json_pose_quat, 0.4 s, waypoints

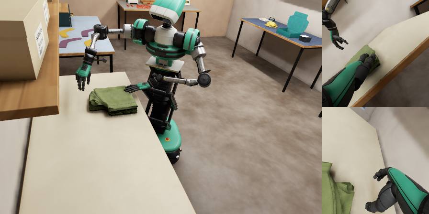R 616 -327 983, 2 -10 -99, 99 14 0, 72, tips 15 3 124, 24 90 126, 6 90 126, -10 40 66, -21 39 60. L 298 -98 807, 17 -26 -95, -47 82 -31, 33, tips 55 -104 74, 28 -147 90, 4 -157 98, -18 -147 95, -40 -123 85. Base. Camera 1709 512 1748, -80 -23 -56, -34 94 9
{"right": {"position": [0.616, -0.327, 0.983], "rotation": [0.041, 0.654, 0.755, -0.033], "gripper": 0.072, "thumb": [0.015, 0.003, 0.124], "index": [0.024, 0.090, 0.126], "middle": [0.006, 0.090, 0.126], "ring": [-0.010, 0.040, 0.066], "little": [-0.021, 0.039, 0.060]}, "left": {"position": [0.298, -0.098, 0.807], "rotation": [0.049, -0.256, 0.954, -0.150], "gripper": 0.033, "thumb": [0.055, -0.104, 0.074], "index": [0.028, -0.147, 0.090], "middle": [0.004, -0.157, 0.098], "ring": [-0.018, -0.147, 0.095], "little": [-0.040, -0.123, 0.085]}, "base": [0.000, 0.000, 0.000]}

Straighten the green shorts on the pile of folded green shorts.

{"right": {"position": [0.617, -0.328, 0.982], "rotation": [0.040, 0.653, 0.755, -0.033], "thumb": [0.015, 0.004, 0.124], "ring": [-0.010, 0.041, 0.066], "little": [-0.021, 0.039, 0.059]}, "left": {"position": [0.298, -0.097, 0.800], "rotation": [0.041, -0.257, 0.957, -0.129], "gripper": 0.018, "index": [0.027, -0.144, 0.095], "middle": [0.005, -0.145, 0.110], "ring": [-0.017, -0.143, 0.099], "little": [-0.041, -0.123, 0.085]}}
